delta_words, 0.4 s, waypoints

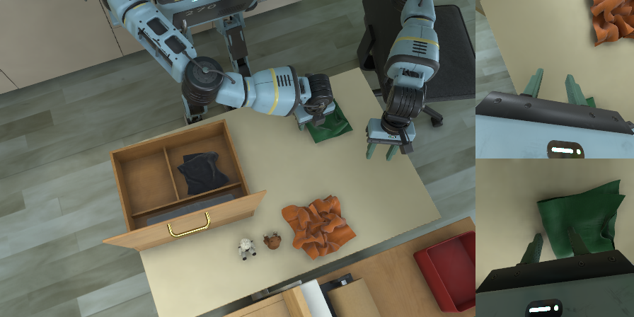R 236 1203 551, 6 100 1, 93 -7 37, 50. L 404 1105 410, -2 96 -30, -100 1 9, 45. Base. Camera 2017, 1 94 34, 100 -1 0

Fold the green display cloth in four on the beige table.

R right 1 down 1 away 1 tipaway 0 close 6 L right 0 B500500500
